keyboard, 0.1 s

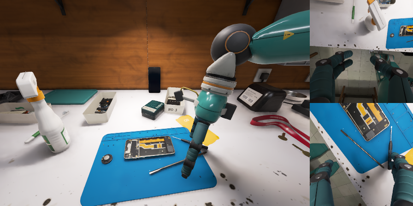R 95 236 197, -21 96 -17, 44 25 86, 126, tips 0 -75 145, 12 74 147, -12 74 147. L -354 -9 166, 0 100 0, 100 0 2, 39, tips 0 29 145, 12 -28 147, -12 -28 147. Base. Head -1 29. Camera 1046, 0 48 88, 100 0 0

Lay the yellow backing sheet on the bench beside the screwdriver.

R> d8 w7 i2 e1 l2 L> x1
